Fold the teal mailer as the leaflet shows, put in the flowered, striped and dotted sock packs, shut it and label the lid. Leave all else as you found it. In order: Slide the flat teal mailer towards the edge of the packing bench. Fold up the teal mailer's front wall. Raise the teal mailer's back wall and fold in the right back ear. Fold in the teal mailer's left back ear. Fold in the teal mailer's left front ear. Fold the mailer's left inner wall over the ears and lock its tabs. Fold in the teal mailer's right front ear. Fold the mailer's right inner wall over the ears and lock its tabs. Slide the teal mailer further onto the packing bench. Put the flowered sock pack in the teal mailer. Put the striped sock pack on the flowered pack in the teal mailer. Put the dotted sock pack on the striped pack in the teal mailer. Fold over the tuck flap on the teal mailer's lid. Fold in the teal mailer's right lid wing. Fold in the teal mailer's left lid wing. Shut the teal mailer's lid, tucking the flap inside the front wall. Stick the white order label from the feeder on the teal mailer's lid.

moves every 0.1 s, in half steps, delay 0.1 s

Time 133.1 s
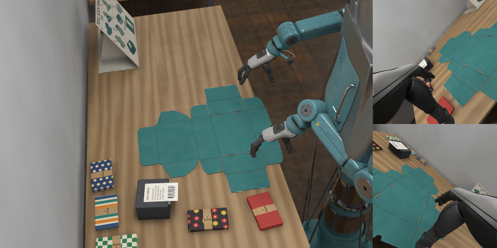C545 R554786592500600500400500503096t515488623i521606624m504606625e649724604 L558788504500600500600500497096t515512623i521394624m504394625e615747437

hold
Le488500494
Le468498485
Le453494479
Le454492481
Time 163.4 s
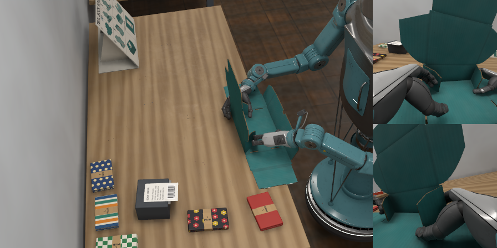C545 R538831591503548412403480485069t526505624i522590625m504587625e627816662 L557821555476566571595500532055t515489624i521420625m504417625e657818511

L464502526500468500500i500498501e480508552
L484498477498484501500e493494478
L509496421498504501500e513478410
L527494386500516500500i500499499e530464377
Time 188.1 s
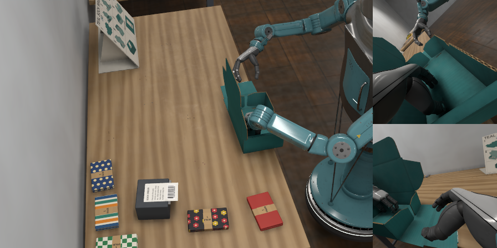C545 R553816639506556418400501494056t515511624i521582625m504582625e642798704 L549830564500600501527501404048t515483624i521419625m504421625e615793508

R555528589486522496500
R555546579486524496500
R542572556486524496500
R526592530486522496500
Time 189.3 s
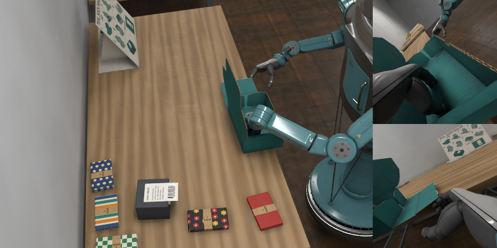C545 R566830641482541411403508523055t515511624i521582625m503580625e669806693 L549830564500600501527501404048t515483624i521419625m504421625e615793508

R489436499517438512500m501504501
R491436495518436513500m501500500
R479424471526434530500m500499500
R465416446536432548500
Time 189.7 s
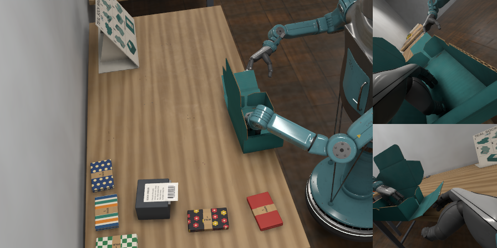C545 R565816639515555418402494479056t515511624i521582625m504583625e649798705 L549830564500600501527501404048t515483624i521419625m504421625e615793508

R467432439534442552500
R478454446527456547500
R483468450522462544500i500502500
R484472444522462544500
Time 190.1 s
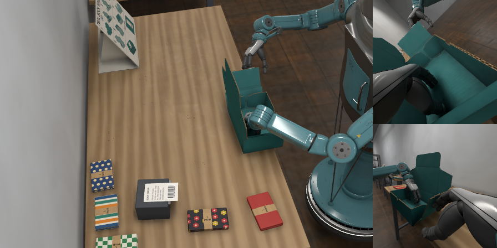C545 R560806630519575436420474446056t515511624i521581625m504583625e634796704 L549830564500600501527501404048t515483624i521419625m504421625e615793508

R479480425522456559500
R474488406523452577500i501502501
R468504405516454582500
R465518418509456579500
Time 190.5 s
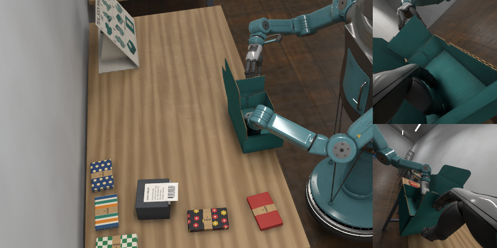C545 R554803612493588454466454418056t515511624i521582626m504583625e617798693 L549830564500600501527501404048t515483624i521419625m504421625e615793508

R466530435507458566500
R467536449511460553500i500504500
R473538463520468541500
R479534473525478531500
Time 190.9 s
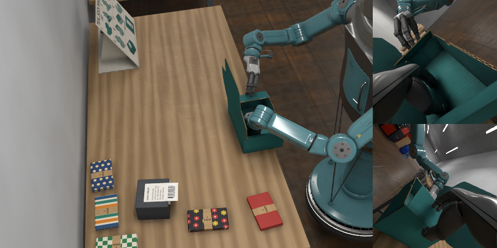C545 R548809601473585454506454412057t515511624i522583626m504583625e612800684 L549830564500600501527501404048t515483624i521419625m504421625e615793508

R489522486518490519500
Ri500500499
R497504500
Ri500499499
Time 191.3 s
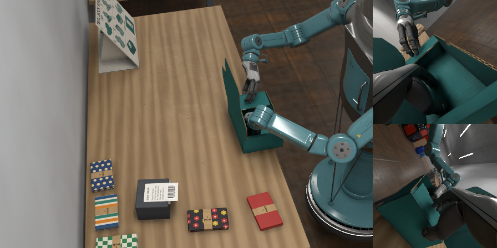C545 R546812599466585460517464408058t515511624i521585625m504583625e609800681 L549830564500600501527501404048t515483624i521419625m504421625e615793508

Ri500498500
R495510497508500501500t500505500i500494500m500495500
R491522495521500504500
R486528496527500504500t500505500m500495500
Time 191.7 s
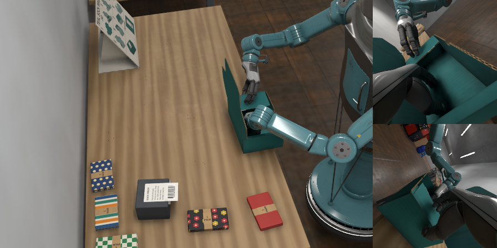C545 R545813599465586463517467407054t515513624i521583625m504580625e608799681 L549830564500600501527501404048t515483624i521419625m504421625e615793508

R486530498525500503500t500504500i500495500m500495500
R488530502522500503500i500500501m500495500
R491528502521502504500t500503500m500495500
R491526502518502503500t500503500i500501500m500501500
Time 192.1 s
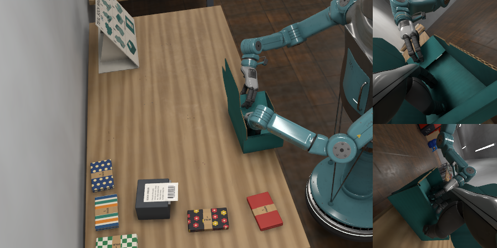C545 R543819599462590480518486403045t515518624i521581626m504575625e604797678 L549830564500600501527501404048t515483624i521419625m504421625e615793508

R492526503515500503500t500503501m500501500
R492524503515500503500t500503501
R492520503515500503500t500504500
R492514503511500501500t500505500
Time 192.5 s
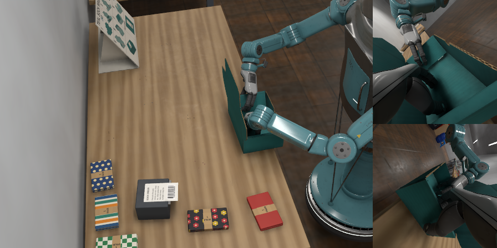C545 R542824600460591490518497402043t516521625i521581625m504577625e602796677 L549830564500600501527501404048t515483624i521419625m504421625e615793508

R494512505t499505500
R494510505
R495508507502500499500t500504500
R495506507t500505500
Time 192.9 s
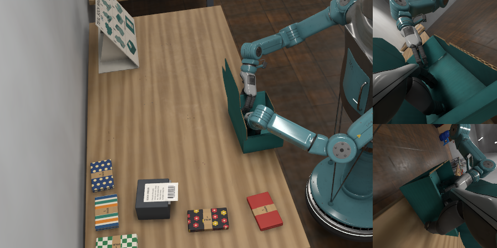C545 R541825601460591492518500402038t515527625i521581625m504577625e602796677 L549830564500600501527501404048t515483624i521419625m504421625e615793508

R495504504
R494502502t500504500m500499500
Rt500504500
R494500499t500504500m500499500
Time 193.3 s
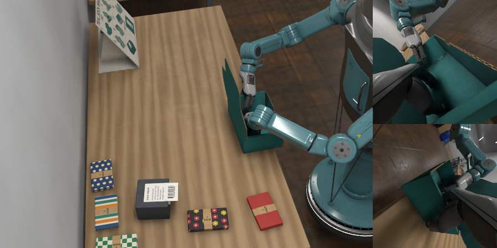C545 R541825602460591493518500402033t515532625i521581625m504578625e602796677 L549830564500600501527501404048t515483624i521419625m504421625e615793508

R494500499t500504500m500499500
R494500499t500504500
Rt500505500
Rt500507497i500494500m500496499
R497500500t502522490i499484498m500490497
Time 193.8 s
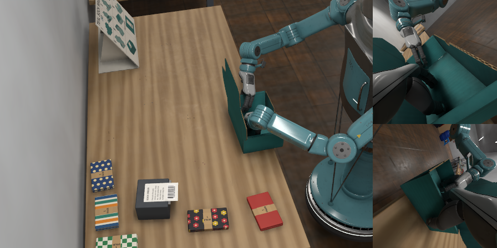C545 R540825602460591493518500402029t516535625i521582625m504578626e601795677 L549830564500600501527501404048t515483624i521419625m504421625e615793508

Rt504535481i499474495m501485496
R498498497t504536479i499476494m501487496
Rt504535480i499477494m501487497
Rt504535480
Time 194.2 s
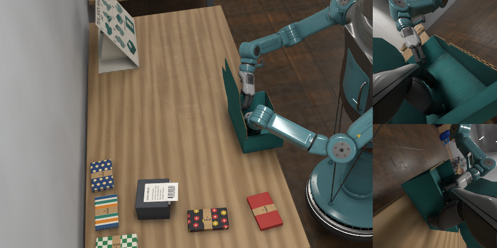C545 R540825603460591493518500402016t516541623i521572624m504571624e601795677 L549830564500600501526501404048t515483624i521419625m504421625e615793508

R501494492t504534480m500490497
Rt504532482i500485496m500492498
Ri500486495m500492498
R501490492t504531482i500485495
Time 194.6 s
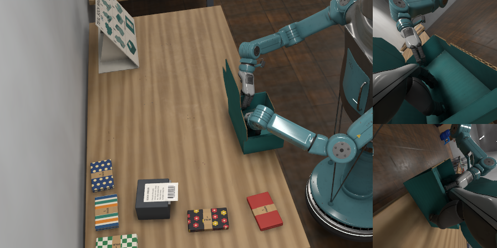C545 R540825603460592494518501402004t516547621i520565624m505566623e601795677 L549830564500600500527500404049t515486624i521422625m504421625e615793508

Ri500484494m500491497
hold
hold
R503500490497500510500
R503508490495500519500
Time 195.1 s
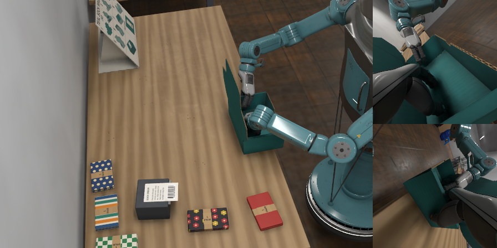C545 R540825603458591494517501402003t517547622i521565624m505565624e602796677 L549830564500600500527500404049t515486624i521422625m504421625e615793508

R504516492495498522500
R504524492495498522500
R504530492496500521500
R504536492497500518500t505532480i499484494
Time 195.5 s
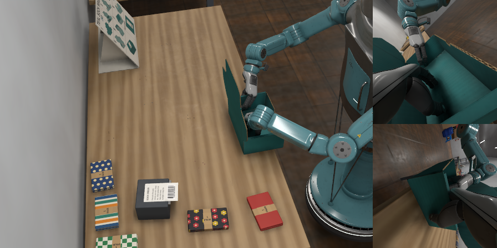C545 R540826603443582490517500401003t515547622i521564623m504565624e608799681 L549830564499600500527500404050t515486624i521422625m504421625e615793508

R502534493499498511500
hold
hold
hold
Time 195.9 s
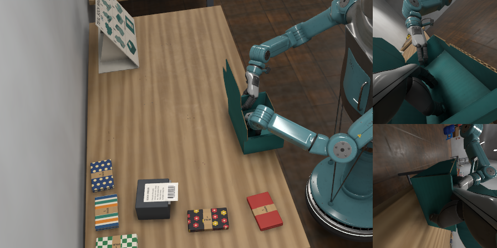C545 R540826603440579490517500401003t515546622i521564623m504565624e610800682 L549830563499600500527500404050t515486624i521422625m504421625e615793508

hold
R501526492502496499500 L503472495499484498500t501500500i500498500
R501522489502496496500 L508418494499466498500t500506501i500492501m500493501
R500516490502498493500 L508372488500458500500t500518501i500481501m500482501e497482474
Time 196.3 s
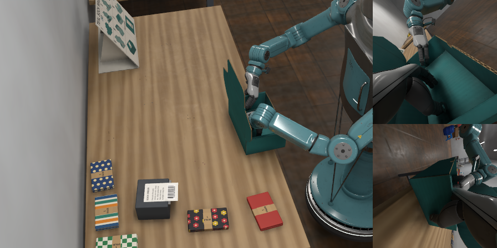C545 R540826602442581489517500402003t514547622i521564623m504566624e609800681 L550823563500600500538499407053t515487624i521419625m504419625e616793505

R501512492502498493500 L515370478500458500500t500524499i500479500m500476500
R502510493502498493500 L529398446500458500500t500520498i500481498m500480499
R502510493 L545426415500458500500
R501506494502500499500 L557454396502458499500
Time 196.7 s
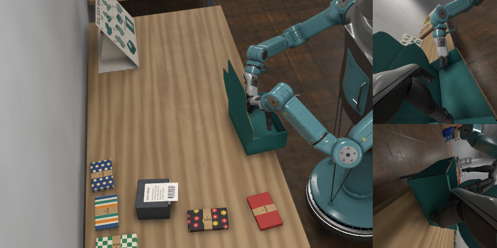C545 R540826601445583490518500402003t514547622i521564623m504566624e607799680 L556800553500600500564500423096t515511623i521395625m504394625e618790496

R493498495 L557470396500462500500m500499500
R475494494500502500500 L538486432499476498500
R454490493500504500500t505529483i499484495m500491496 L514496473
R435492493500506500500t505529482m500490496
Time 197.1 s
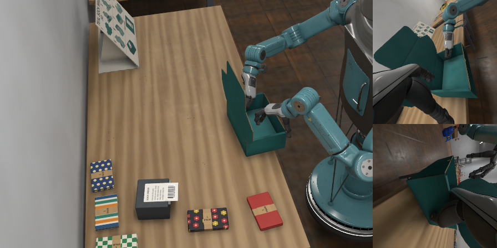C545 R535825600445583491517500401003t515548622i521565623m504567624e604798677 L565796538500600500577500436096t515512623i521394624m504393625e627789486

R426496490500508500500t505530481i499482494m500489496
R424500489501508502500t504527484i500483494m500491496
R431504491501506502500t505530481i500481493m500489496
R447510494
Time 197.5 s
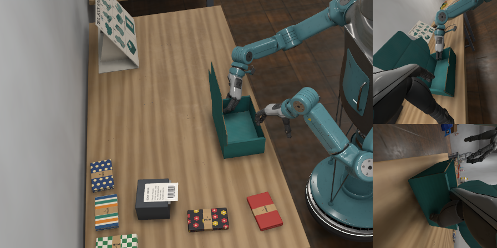C545 R520825598445583494512500401003t515548622i520566624m504567624e596794668 L565796538500600500577500436096t515512623i521394624m504393625e627789486

R463514496498504501500t505531481i500480492m501488495
R480514498t505529483i500481493m501489496
R492512499501502502500t503523488i500486496m501491497
R496512501t504525487i499485495
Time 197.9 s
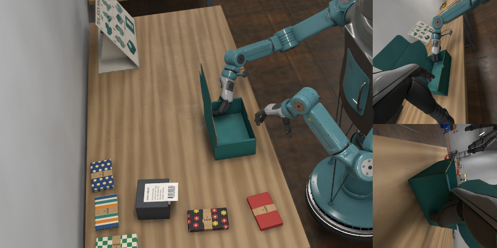C545 R515826598444583493510499401003t515548622i521565624m504567624e594792665 L565796538500600500577500436096t515512623i521394624m504393625e627789486

Rt504528483i499483494m500489496
Rt505532481i499480493m500488496
hold
hold
R499502498500500500500
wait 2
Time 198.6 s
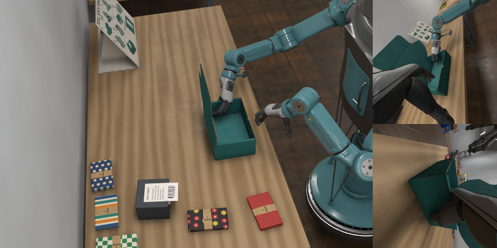C545 R515826597444583494510499401003t514548622i520566624m504567624e594792664 L565796538500600500577500436096t515512623i521394624m504393625e627789486

R501502502
hold
Rt504523487i500485495m500491496 L496502495500494500500t500497501i500506501m500504500
R500508503t501507497i500495499m500497499 L490510477504476502500t500495501m500505500
R500512503t500499500i500501500m500501500 L480516459507456502500m500505500
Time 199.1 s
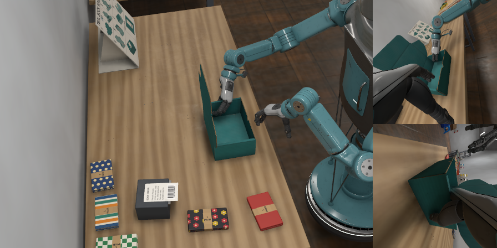C545 R515826597444583494510499401004t514548622i520566624m504567624e594792664 L564796538500600500579500438096t515511623i521398625m504395625e628790485

Rt500499500i500501500m500501500 L476520447508446504500t500496501m500504500
Rt500498500i500502500m500502500 L473520447507442505500t500494501i500503501m500502500
Rt501498500i500502500m500502500 L473520447507442505500t500499500i500500501
R500504503t501490500i500507500m500506500 L472520446508442504500i500499500
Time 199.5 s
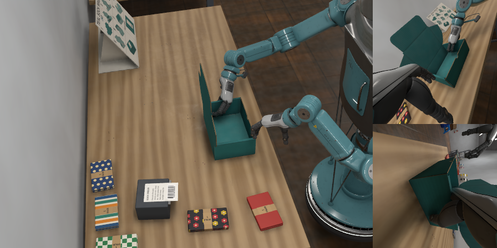C545 R515827597444583494510499401009t513545623i520568624m504569625e594793664 L559800527496600505596505473089t515505625i521401626m504400625e634793484

Rt501477501i501516501m500512500 L474522444508442504500i500499500
Rt501472502i501519501m500516501 L472522446507442505500
R500500503t500472502i501520501m500518501 L473520447507440505500
R500496503t500476500i500517500m500518500 L475520446508440504500
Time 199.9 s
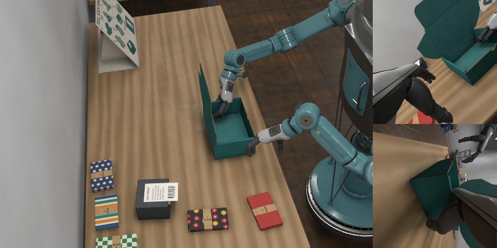C545 R515827598444583494510500401048t515522624i521586625m504583625e594792664 L553805516490599508598508515091t515506624i521400626m504400625e636797485

R498484501t500479500i500516499m500518500 L473520447508442504500
R500468497502500499500t501483500i500511499m500514500 L473520447505442503500
R502444493501504492500m500507500 L473520447505442503500
R505426491501506482500m500501500 L475520449507444505500
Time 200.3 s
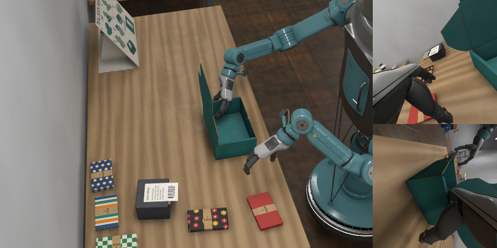C545 R515822598445583495510500400094t515496625i521605624m504604626e592790665 L547809504485598508583508555091t515506624i521400626m504400625e634799490

R506416488501508479500i500499501m500498500 L476518450507444505500
R511414494498514476500i500498501m500496500 L477518452505446503500
R529408520487534467500i500497501m500496500 L477518452505448503500
R551410549476554457500i500496501 L477518455505450503500
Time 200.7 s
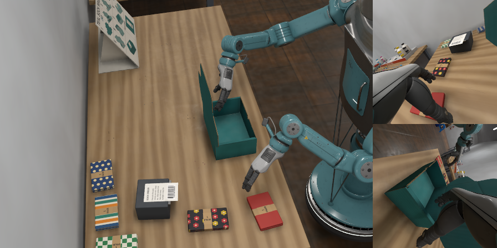C545 R517805596459591498500498400094t515494625i521603625m504602626e587782664 L542813494479598506554507584091t515506624i521400626m504400625e629800496

R572434578471566454500 L479516458505452503500
R586460595469570451500 L479514461505454503500
R593474605470570450500 L479516461505456503500
R593478605470568450500 L480514462505458503500
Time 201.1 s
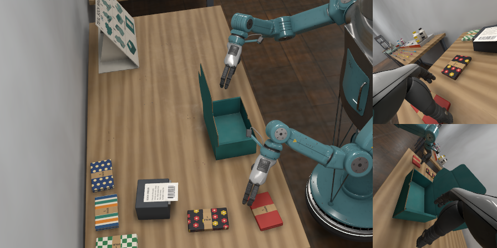C545 R534793613488599490452486413091t515494625i521600626m504600626e596787681 L537816485475597503522503597091t515506624i521400626m504400625e622797501

R590480600471564454500 L483512465504462505500
R583482595472560456500 L485510471502466503500
R576484585476554460500 L491508482501480502500
R563488570481544467500
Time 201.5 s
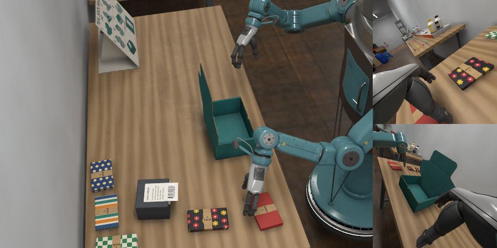C545 R553788632511595470416493446091t515494625i521600626m504600626e613789698 L534818478473596499496500600091t515506624i521400626m504400625e616793505

R537494540489526480500 L502500499
hold
R501502502
hold
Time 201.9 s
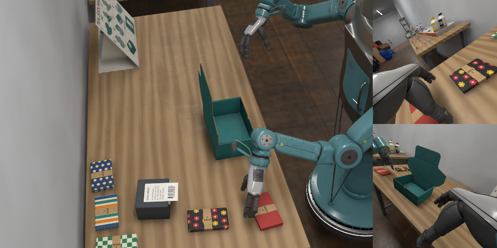C545 R559786639516591462408500461091t515494625i521600626m504600626e618789702 L534819477473596498495500600091t515506624i521400626m504400625e617793504

hold
hold
R500500500499500498500
hold
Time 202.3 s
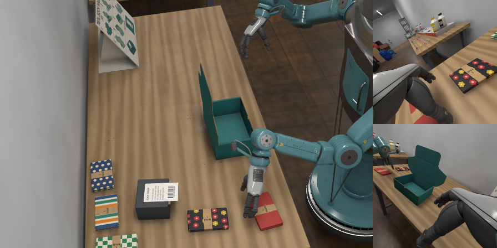C545 R560787639516591462408500460091t515494625i521600626m504600626e618789702 L534819477473596498496500600091t515506624i521400626m504400625e617793504

hold
R500500500
B505500500
B517502500
B533503500
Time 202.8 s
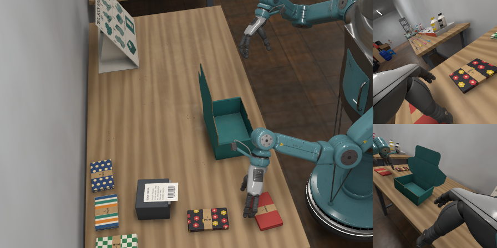C545 R559786639517591461408500460091t515494625i521600626m504600626e615789701 L533818477472596498496500600091t515506624i521400626m504400625e614793504

L496504498 B546504500
B552505500
B550505500
B542504500
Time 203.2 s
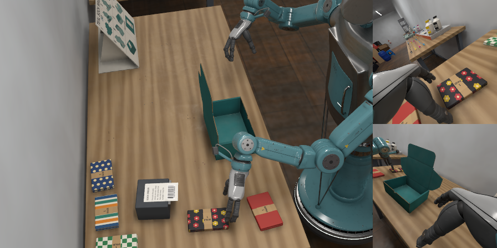C545 R539787634517591461408500460091t515494625i521600626m504600626e594789696 L513819472473596498496500600091t515506624i521400626m504400625e593793499

B529502500
R504498502 B513501500
hold
hold
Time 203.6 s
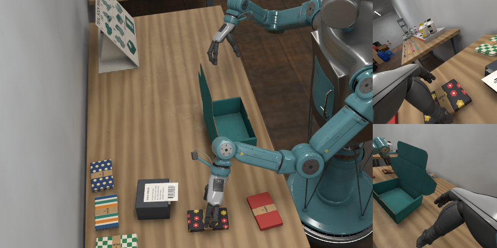C545 R528787632517591461408500460091t515494625i521600626m504600626e586789694 L502819470473596498496500600091t515506624i521400626m504400625e585793497

hold
hold
hold
hold
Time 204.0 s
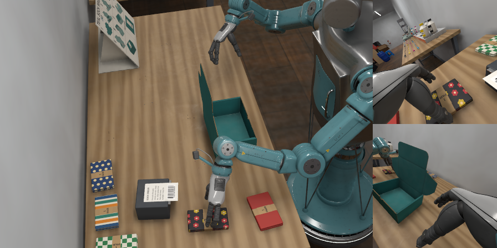C545 R529786632517591461408500460091t515494625i521600626m504600626e587789695 L503819470473596498496500600091t515506624i521400626m504400625e586793497

L498524497
L495548497
L498554497
L499542498
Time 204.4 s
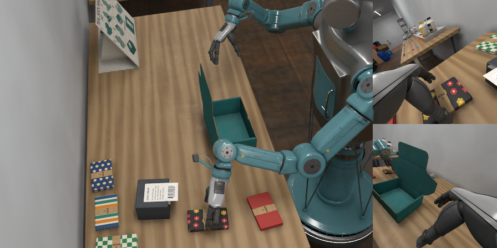C545 R529786632517591461408500460091t515494625i521600626m504600626e587789695 L503823469473596498496500600091t515506624i521400626m504400625e586794498

L500526500
L500514500
hold
L500502500
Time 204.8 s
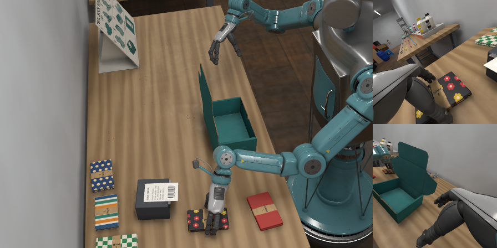C545 R529786632517591461408500460091t515494625i521600626m504600626e587789694 L502830469473596498496500600091t515506624i521400626m504400625e587796498

Lm500501500
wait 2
Lt500493500i500504499m500506500
Lt500488500i500510499m500511500
Lt500488500i500510499m500512500
Lt500499500i500504500m500505500
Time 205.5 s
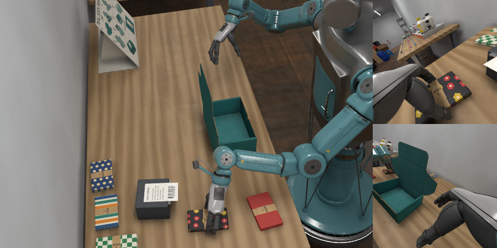C545 R529786632517591461408500460091t515494625i521600626m504600626e587789694 L502830469473596498496501600076t515499624i521407625m504407625e587796498

Lt500495501m500500501
Lt500488501i500505501m500502500
Lt501481500i500509501m500504500
Lt501481500i500511501m500505500
Lm500506500
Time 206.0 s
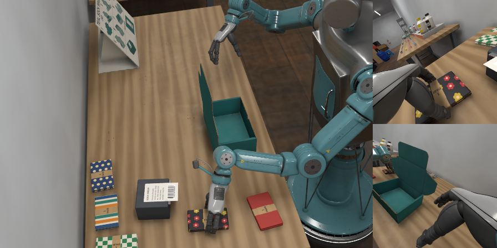C545 R529786632517591461408500460091t515494625i521600626m504600626e587789694 L502830469473596498496501600075t515497625i521407626m504407625e587796498

Lt501483500
L500494500
L500484500
L499462498
L500440500
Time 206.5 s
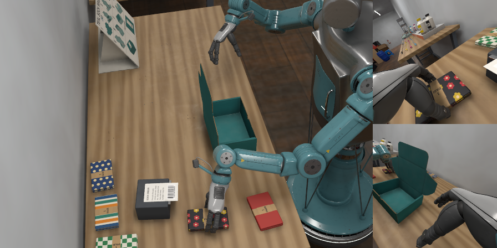C545 R529786632517591461408500460091t515494625i521600626m504600626e587789694 L502826469473596498496500600075t515497625i521407626m504407625e587795498

L520434509501508502500
L558444528500524500500
L591452540500536500500e577546459
L605452549500542500500e585542456
